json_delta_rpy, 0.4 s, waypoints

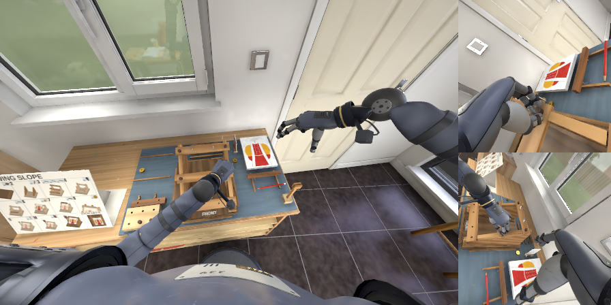R 494 -182 1171, 5 13 -99, 37 92 14, 96, tips 15 -12 123, 24 106 124, 7 107 125, -10 40 66, -22 39 60. L 483 50 944, 45 2 -89, -76 53 -37, 6, tips 15 -36 124, 24 -59 125, 6 -54 125, -10 -43 56, -22 -42 51. Base. Head 6 52. Camera 124 8 1558, 61 6 -79, 11 -99 0

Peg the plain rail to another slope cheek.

{"right": {"position": {"x": 0.3, "y": 0.2, "z": -0.1}, "thumb": {"thumb_x": 0.1, "thumb_y": 0.0, "thumb_z": 0.2}, "index": {"index_x": 0.1, "index_y": 0.0, "index_z": 0.1}, "middle": {"middle_x": 0.1, "middle_y": 0.0, "middle_z": 0.0}, "ring": {"ring_x": 0.0, "ring_y": 0.2, "ring_z": -0.1}, "little": {"little_x": 0.2, "little_y": 0.0, "little_z": 0.0}}, "left": {"position": {"x": -0.8, "y": -0.3, "z": 2.0}, "grip": 0.16, "thumb": {"thumb_x": 0.2, "thumb_y": 5.9, "thumb_z": 0.0}, "index": {"index_x": 0.1, "index_y": -5.6, "index_z": 0.2}, "middle": {"middle_x": 0.0, "middle_y": -5.8, "middle_z": -0.2}, "ring": {"ring_x": -0.2, "ring_y": -0.3, "ring_z": -0.2}, "little": {"little_x": 0.4, "little_y": 0.0, "little_z": 0.0}}, "base": {"forward": 0.0, "left": 0.1, "turn_left": 0.0}}
